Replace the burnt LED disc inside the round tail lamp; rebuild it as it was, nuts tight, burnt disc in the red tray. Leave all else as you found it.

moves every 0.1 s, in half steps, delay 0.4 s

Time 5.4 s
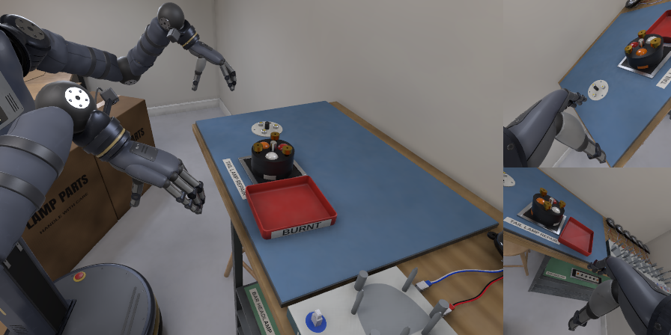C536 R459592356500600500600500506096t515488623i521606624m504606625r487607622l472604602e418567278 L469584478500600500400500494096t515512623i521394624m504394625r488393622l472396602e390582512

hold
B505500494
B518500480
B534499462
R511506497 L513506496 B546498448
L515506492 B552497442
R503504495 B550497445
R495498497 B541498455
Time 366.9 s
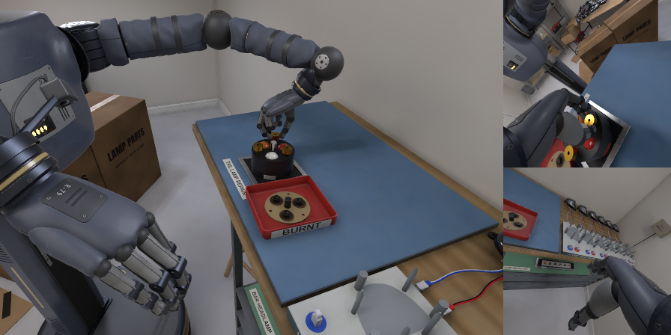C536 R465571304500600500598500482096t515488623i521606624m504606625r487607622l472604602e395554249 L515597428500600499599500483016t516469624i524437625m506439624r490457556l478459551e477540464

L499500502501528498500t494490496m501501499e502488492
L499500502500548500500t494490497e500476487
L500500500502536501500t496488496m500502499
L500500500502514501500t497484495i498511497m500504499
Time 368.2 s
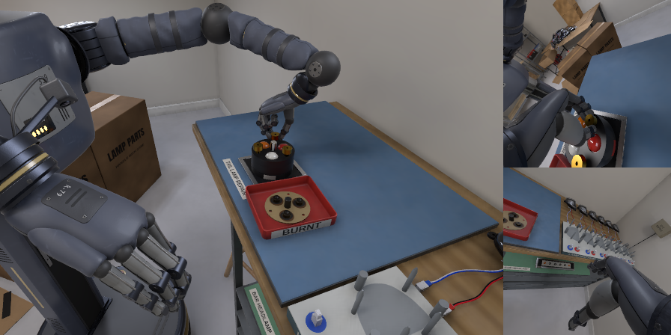C536 R465571304500600500598500482096t515488623i521606624m504606625r487607622l472604602e395554249 L515597428500600500589500454016t516469624i524437625m506439625r490457556l478459551e477535461

L501500503500410500500t500501500i500499500m500498500r500501502l501502502
L499498502500406500500t500501500r500502506l501502505
L499498502498406499500m501498501r500501504l500502505e474504568
L499498502498408499500t500501501r500501502
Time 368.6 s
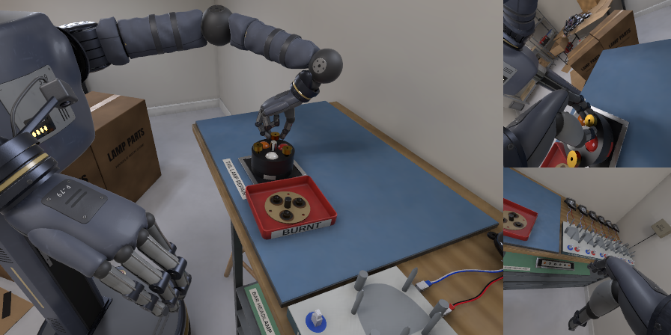C536 R465571304500600500598500482096t515488623i521606624m504606625r487607622l472604602e395554249 L515597428500600500598500479023t515472624i524434625m505435625r490457556l478459551e477537463

L499498502500408500500i499499500r500502503l500500502e458494575
L497500501500410500500t500501500r500502504
L498498499498422499500l501500502
L501500498498438499500e463494549
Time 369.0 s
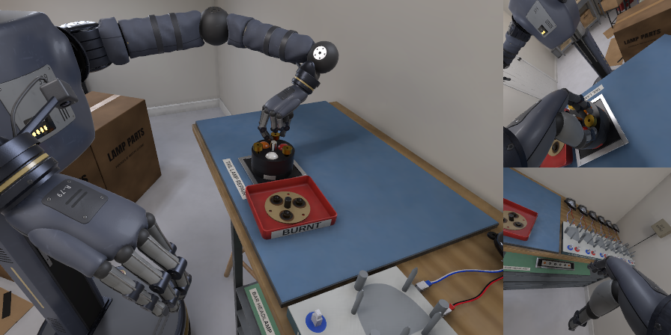C536 R465571304500600500598500482096t515488623i521606624m504606625r487607622l472604602e395554249 L515597428500600500589500545025t515473624i524433625m506433625r490459561l479461555e473539474

L504504497500464500500m499499500r500499501l500500502
Lr500499501
Lm499498500
Lm499497501
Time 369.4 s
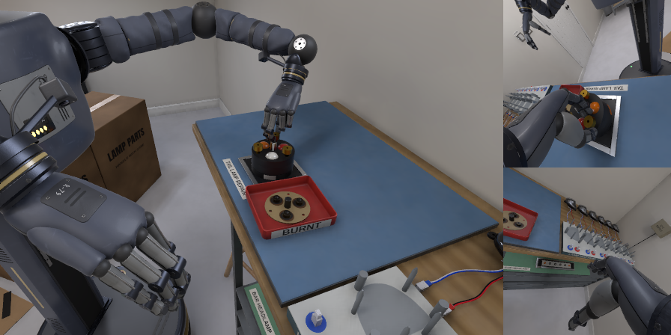C536 R464571304500600500598500482096t515488623i521606624m504606625r487607622l472604602e395554249 L515596429500600500545500590027t515474624i523432625m507433625r490461564l479461558e464538489

Lt500496500i500504500m500502501
Li500505500m500503501
Lt500496500i500505500m500504500
L500502500500504500500i500502500m500501500
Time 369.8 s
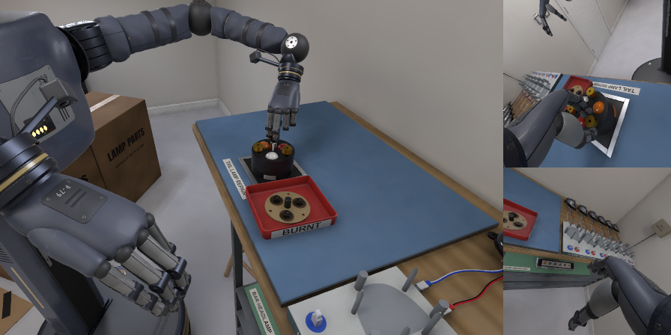C536 R465571304500600500598500482096t515488623i521606624m504606625r487607622l472604602e395554249 L515596428500600500529500596027t515474624i523432625m506434624r490460565l478461559e461537493

L500502500500504500500t501488497i499506498m500504498r500500499l501500498
L500502500501504498500t502478492i499511496m500509496r500500497
L500502500503506499500t502482494i499509497m500507497l501500497
L500500500500518500500m500507498r500500497
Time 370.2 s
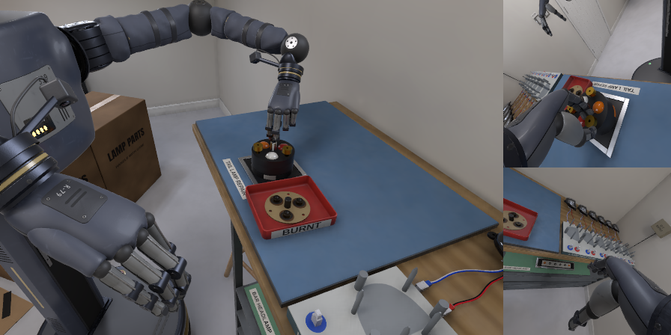C536 R465571304500600500598500482096t515488623i521606624m504606625r487607622l472604602e395554249 L515597428500600500529500596020t515471624i523436626m506437625r490460566l478461559e461537493

L500500500500532500500t501484495r500500497l501500497
L499500497500554500500t500482494i498510497m500508497
L499500497502564501500t499481494i498511497r499500497l500500498e539500443
L498500499502546501500t497480493l500500498
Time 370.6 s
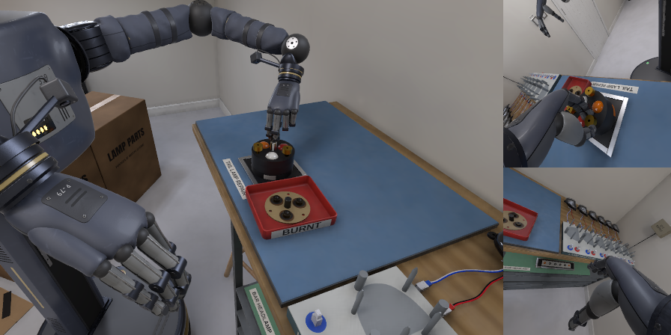C536 R465571304500600500598500482096t515488623i521606624m504606625r487607622l472604602e395554249 L515597428500600500533500595016t515468624i524437625m506438624r491460563l479461557e462537492

Lt494481493m500505497r500499497
L497500501t492484494m500504498r500499498l500499498
Lt491485495i499510497m501503498
L497500501500506500500t490487496i499509497m501503499r500499499l500499499
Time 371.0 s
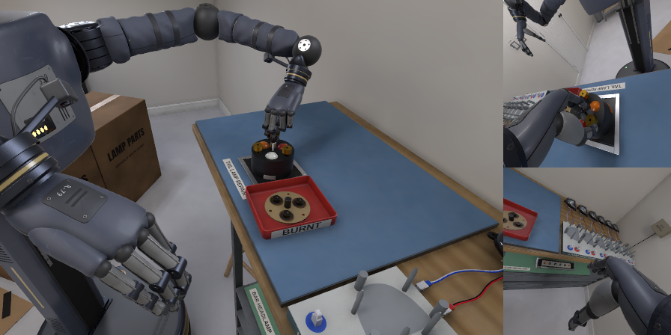C536 R465571304500600500598500482096t515488623i521606624m504606625r487607622l472604602e395554249 L516597428500600500563500578015t521468624i523436625m506440624r490460560l479461554e468538484

L497500501500530500500l500499499
L498500499500550500500t490487496m501503499r500499499
L498500499500540500500t491488496i499508498r499499499l500499499
Lm501502499r499499499
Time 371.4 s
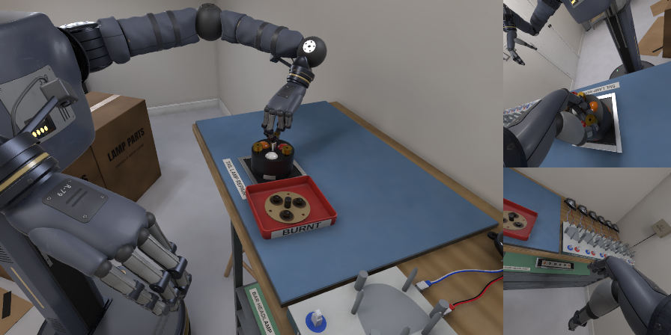C536 R465571304500600500598500482096t515488623i521606624m504606625r487607622l472604602e395554249 L516597428500600500569500573015t521468624i523436625m505440624r490459557l479460552e469538482

L499500502t491488496i499507498r499498499
Lt491489496
L499500502502506501500m501502499r500499500
L499500502502534501500e514490469
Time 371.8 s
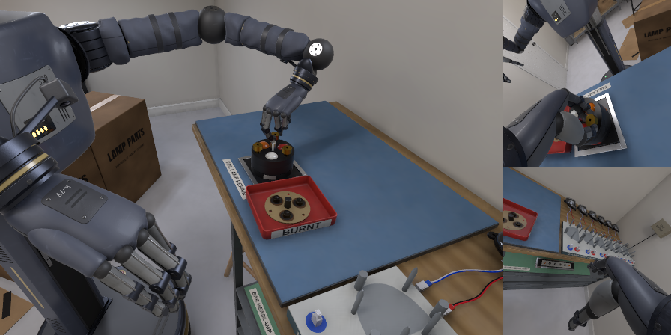C536 R465571304500600500598500482096t515488623i521606624m504606625r487607622l472604602e395554249 L515597428500600500584500554016t519469624i524436625m506440624r490458556l478459551e472539477

L499502502500556500500t491488496i499508498
L500500500500544500500t491486495i499509497m500505498
Lt491484494m500507497
hold
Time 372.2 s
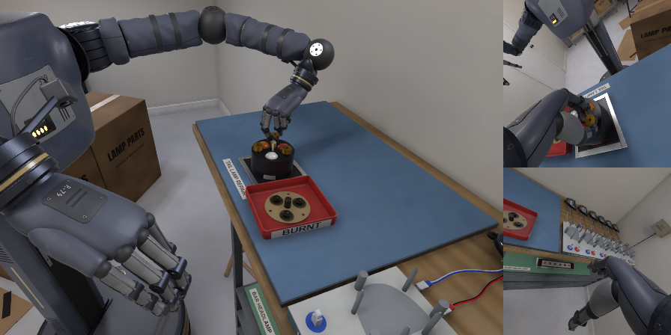C536 R465571304500600500598500482096t515488623i521606624m504606625r487607622l472604602e395554249 L516597428500600500586500551016t519469624i524436625m506439624r490457556l478458550e472539476

Lt491483494m500507497
L499500497500506500500t491482493i499509497m500508497
L499500497500528500500t490482493
L500500496500548500500
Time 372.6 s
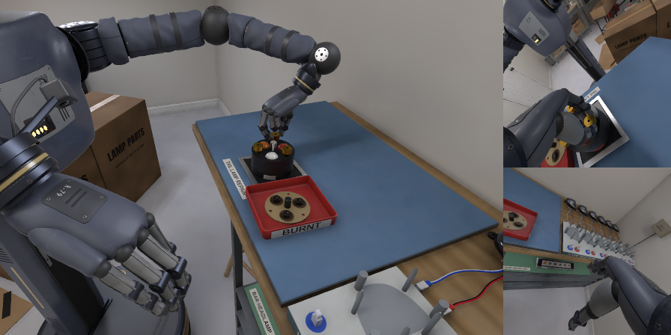C536 R465571304500600500598500482096t515488623i521606624m504606625r487607622l472604602e395554249 L515597429500600500596500526016t518469624i524437625m506438625r490457556l478458550e475538470

L500500496500538500500
hold
hold
L499500497501530498500e503490486
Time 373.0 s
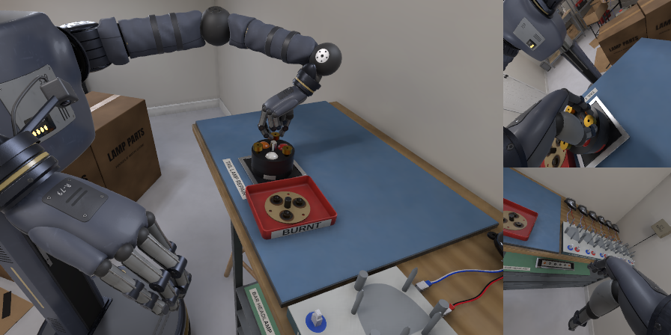C536 R465571304500600500598500482096t515488623i521606624m504606625r487607622l472604602e395554249 L515597428500600500599500514016t518469624i524437625m506438625r490457556l478458550e475538468

L499500497501552498500
L499500497500540500500
hold
Lt498484494
